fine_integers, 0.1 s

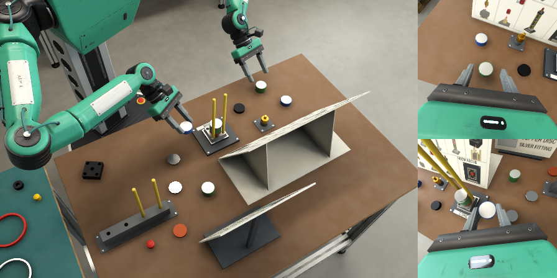R 544 -66 117, 69 14 -71, 19 -98 0, 41. L 566 310 67, 70 -12 -70, -17 -98 0, 63. Camera 1061 -548 1080, -36 42 -83, 76 65 0
54406,-6636,11671,-28262,-2769,-11564,4087,56614,31018,6671,28315,-2496,11799,6334

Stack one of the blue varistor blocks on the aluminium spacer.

53872,-463,11675,-29401,1488,-12014,2216,56629,31053,6742,28309,-2499,11812,6334
